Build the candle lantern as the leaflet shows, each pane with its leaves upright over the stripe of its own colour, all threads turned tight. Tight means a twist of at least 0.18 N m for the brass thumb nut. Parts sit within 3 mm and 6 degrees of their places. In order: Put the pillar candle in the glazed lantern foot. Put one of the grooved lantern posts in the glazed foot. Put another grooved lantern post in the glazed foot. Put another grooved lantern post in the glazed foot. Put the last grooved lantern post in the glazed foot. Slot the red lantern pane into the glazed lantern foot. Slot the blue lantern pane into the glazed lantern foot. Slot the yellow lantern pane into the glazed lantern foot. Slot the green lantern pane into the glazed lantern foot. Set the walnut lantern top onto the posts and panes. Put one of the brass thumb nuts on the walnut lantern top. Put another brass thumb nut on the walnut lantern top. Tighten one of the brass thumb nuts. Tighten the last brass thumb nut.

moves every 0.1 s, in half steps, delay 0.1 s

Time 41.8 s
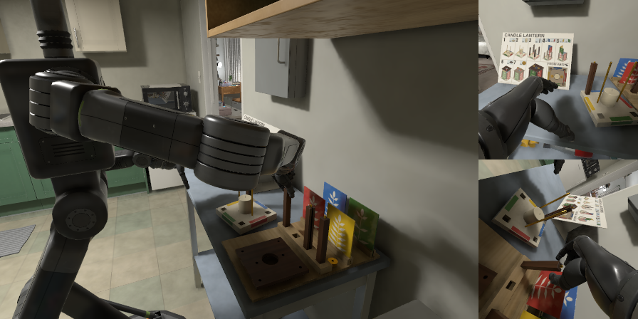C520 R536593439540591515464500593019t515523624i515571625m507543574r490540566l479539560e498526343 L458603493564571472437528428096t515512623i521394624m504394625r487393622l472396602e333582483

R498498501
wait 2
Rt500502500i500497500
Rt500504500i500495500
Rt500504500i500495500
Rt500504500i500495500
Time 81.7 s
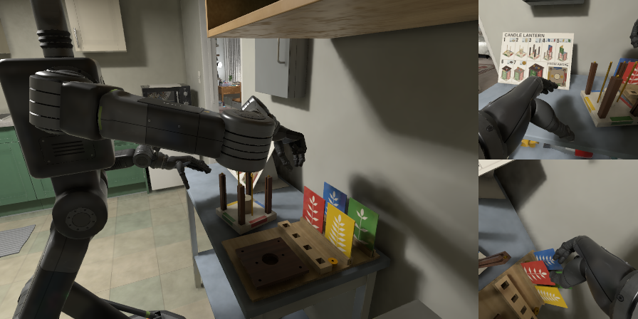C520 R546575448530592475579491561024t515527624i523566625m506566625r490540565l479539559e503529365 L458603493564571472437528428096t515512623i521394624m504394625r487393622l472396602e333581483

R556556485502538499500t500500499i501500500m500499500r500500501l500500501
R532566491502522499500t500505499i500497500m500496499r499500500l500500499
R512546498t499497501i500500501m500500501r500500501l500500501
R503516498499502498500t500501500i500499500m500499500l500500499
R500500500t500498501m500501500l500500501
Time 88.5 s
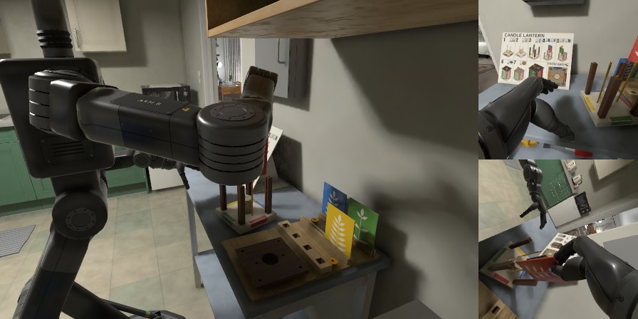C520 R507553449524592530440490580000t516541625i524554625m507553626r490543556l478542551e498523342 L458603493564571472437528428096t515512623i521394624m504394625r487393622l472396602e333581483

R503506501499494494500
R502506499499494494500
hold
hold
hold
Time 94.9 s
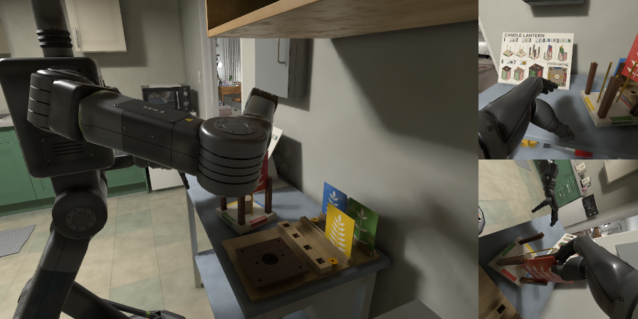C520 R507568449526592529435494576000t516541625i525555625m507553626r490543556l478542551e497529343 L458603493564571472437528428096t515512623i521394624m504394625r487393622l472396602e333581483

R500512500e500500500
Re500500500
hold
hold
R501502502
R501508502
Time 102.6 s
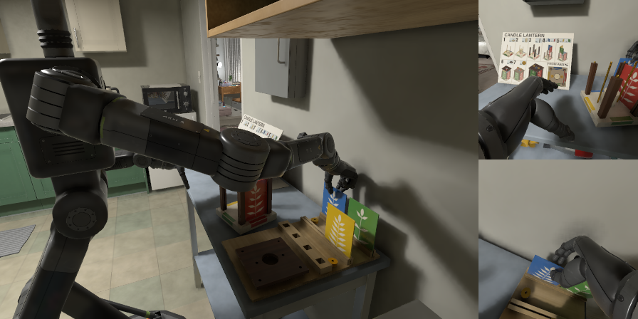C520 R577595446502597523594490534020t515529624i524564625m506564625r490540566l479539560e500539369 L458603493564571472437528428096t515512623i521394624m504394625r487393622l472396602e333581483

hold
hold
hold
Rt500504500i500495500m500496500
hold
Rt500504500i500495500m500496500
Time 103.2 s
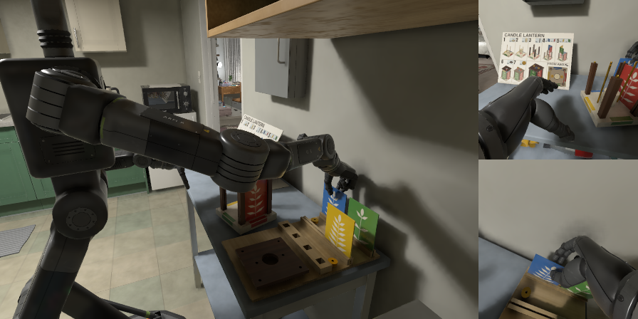C520 R577596446502597523593490534018t515530624i524563625m506564625r490540566l479539560e500540369 L458603493564571472437528428096t515512623i521394624m504394625r487393622l472396602e333581483

Rt500503500i500495500m500496500
Rt500503500i500495500m500496500
Rt500503500i500494500m500495500
Rt500503500i500494500m500495500
Rt500503500m500495500
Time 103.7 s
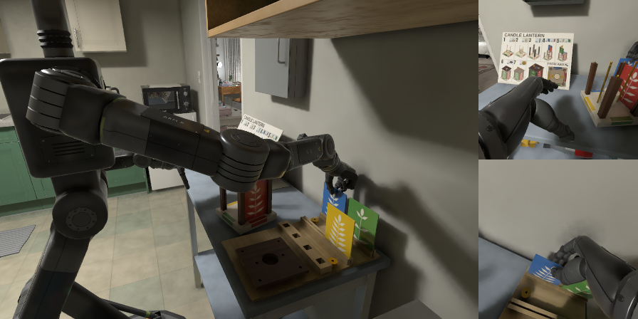C520 R577596446502597523593490534005t515536624i524555626m506557625r490540566l479539560e500540369 L458603493564571472437528428096t515512623i521394624m504394625r487393622l472396602e333581483

Rt500504500m500495500
Rt501505498i499496498m500499499l500500499
Rt501511496i498493497m500497497r500500498l501500498
Rt502517493i497491496m499494496r500500497l501500497
Rt502516494m499494497
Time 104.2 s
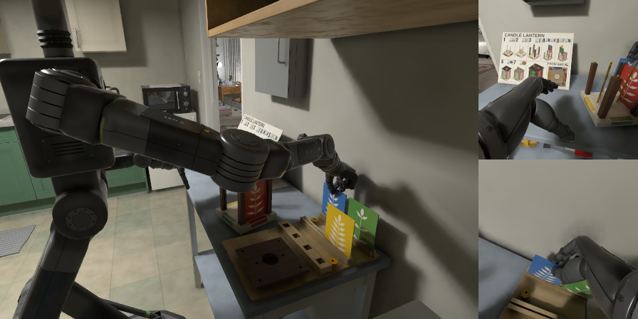C520 R577596446502597523593490534000t515538624i524551626m506552624r490540565l479539558e500540369 L458603493564571472437528428096t515512623i521394624m504394625r487393622l472396602e333581483

Ri498490496r500500497l501500497
Rr500500497
Rl500500498
Rr500500497l500500498
hold
Rr500501497l500501498
hold
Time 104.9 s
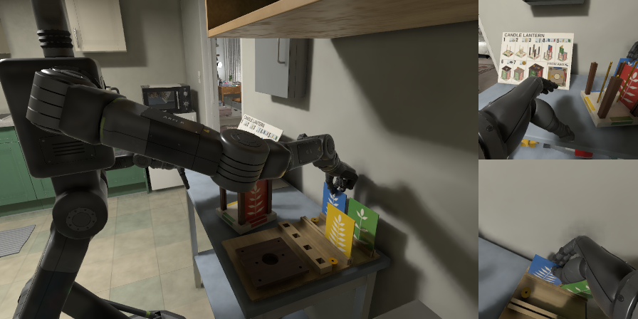C520 R577596446502597523593490534000t515538624i525551625m506552624r491540559l479539553e500540369 L458603493564571472437528428096t515512623i521394624m504394625r487393622l472396602e333581483

hold
Ri496491496r499501499l500501499
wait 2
R497486499r500502499l500501499
R497472499
R500448500e507474487
R500424500e510462485
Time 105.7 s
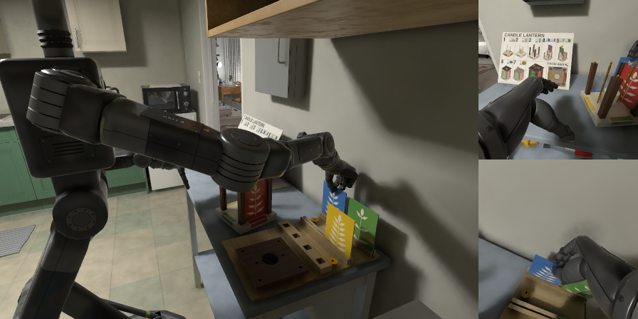C520 R577594446502597523593490534000t515538624i524551625m506552624r490543556l478542551e500539368 L458603493564571472437528428096t515512623i521394624m504394625r487393622l472396602e333581483

R500396500e512454484
R497380502e513446486
R491376505
R482382512500498500500
R464404525500496500500
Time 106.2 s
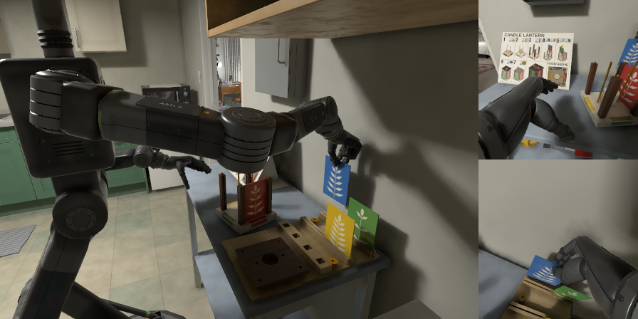C520 R576569446503597523593489534000t515538624i524551625m506552624r490543556l478542551e503527365 L458603493564571472437528428096t515512623i521394624m504394625r487393622l472396602e333581483

R444430538500494500500
R421460556500490500500
R405478567500488500500e503492514
R392492577498486501500e502494520
R389496576498486501500
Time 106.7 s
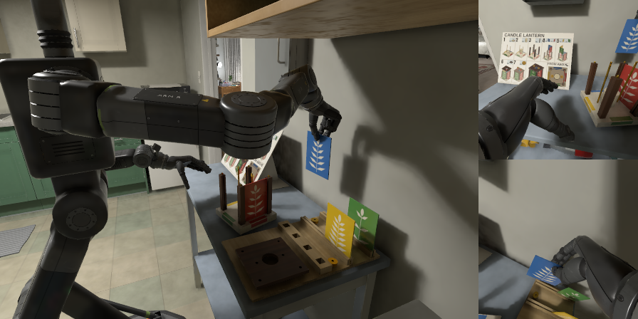C520 R560553457501597523591489540000t515538624i524551625m506552624r490543556l478542551e504522365 L458603493564571472437528428096t515512623i521394624m504394625r487393622l472396602e333581483

R391498568501486502500
R394500552501488502500
R383498533500488500500
R375498515500488500500e500502496
R398498502500490500500
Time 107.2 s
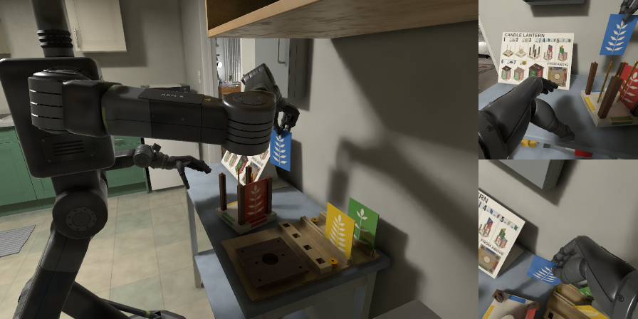C520 R532553472499597523586489550000t515538624i524551625m506552624r490543556l478542551e504523371 L458603493564571472437528428096t515512623i521394624m504394625r487393622l472396602e333581483

R433498494499494503500
R468500495499496503500
hold
hold
R502498499
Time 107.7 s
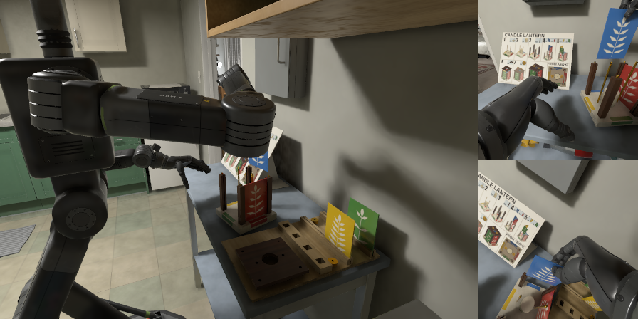C520 R516553472497597523583489555000t515538624i524551625m506552624r490543556l478542551e504523370 L458603493564571472437528428096t515512623i521394624m504394625r487393622l472396602e333581483

hold
hold
hold
R501498497
hold
hold
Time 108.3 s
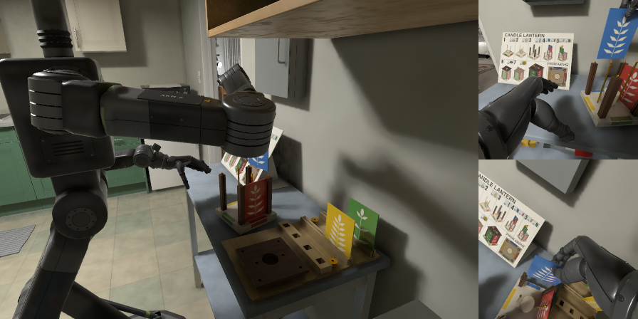C520 R516553472497597523583490555000t515538624i524551625m506552624r490543556l478542551e504523370 L458603493564571472437528428096t515512623i521394624m504394625r487393622l472396602e333581483

hold
R500502500500504500500
R501504502498506501500
R501506502497506502500
R501506502498506501500
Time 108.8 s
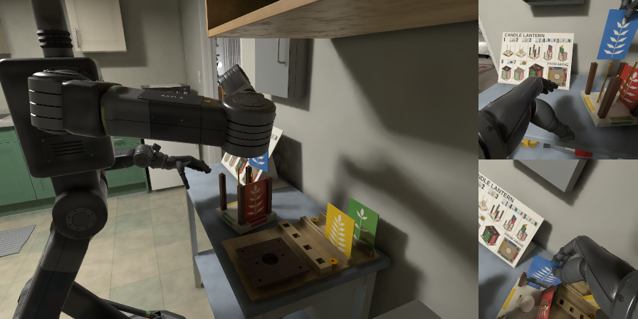C520 R516554472497597522585490552000t515538624i524551625m506552624r490543556l478542551e504523370 L458603493564571472437528428096t515512623i521394624m504394625r487393622l472396602e333581483

R500504500
R499502498500502500500
hold
R500498500
hold
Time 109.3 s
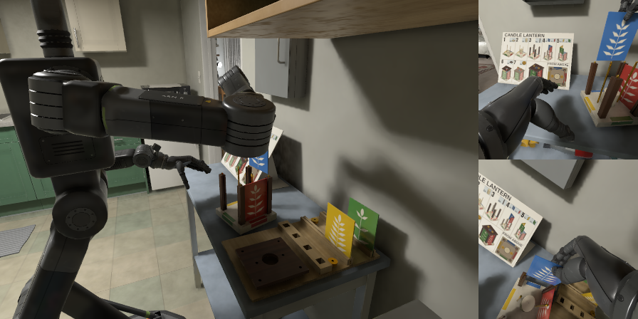C520 R516555472497598522586491550000t515538624i524551625m506552624r490543556l478542551e504524371 L458603493564571472437528428096t515512623i521394624m504394625r487393622l472396602e333581483

R500498500
R500502500
R500504500
R500508500
R500510500
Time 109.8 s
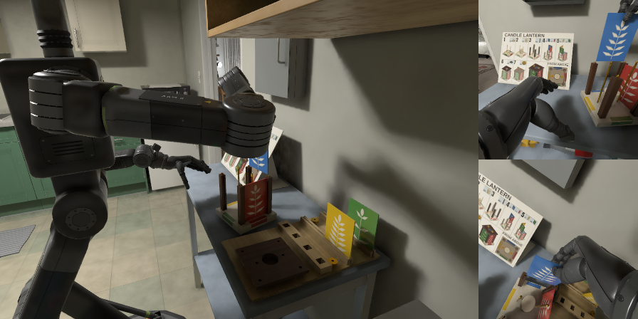C520 R517555472497598522586491550000t515538624i524551625m506552624r490543556l478542551e504524371 L458603493564571472437528428096t515512623i521394624m504394625r487393622l472396602e333581483

R499514498
R499514498
R499510498
R500504500
Rt501516494
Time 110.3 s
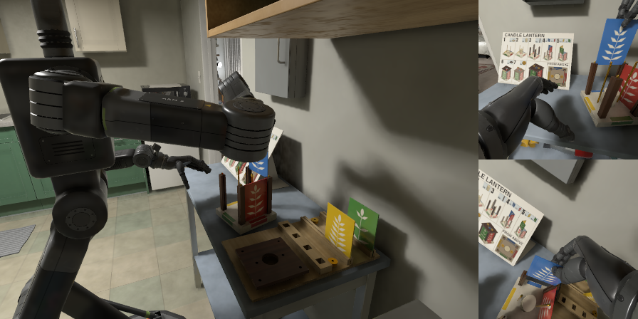C520 R516559472497598522586491550000t515538624i524551625m506552624r490543556l478542551e504526371 L458603493564571472437528428096t515512623i521394624m504394625r487393622l472396602e333581483

hold
hold
R502504499
R502512499
R501524497
